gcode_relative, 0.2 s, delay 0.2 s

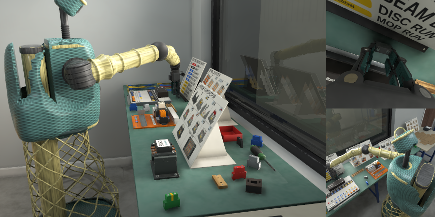R 847 307 50, 0 -1 -100, -18 -98 1, 36. Base. Camera -171 -1756 565, 39 88 -27, 91 -41 -3

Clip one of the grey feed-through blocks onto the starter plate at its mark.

G91 G1 X-7.8 Y-6.3 Z21.9 A-0.1 B0.0 C0.5 S25.7
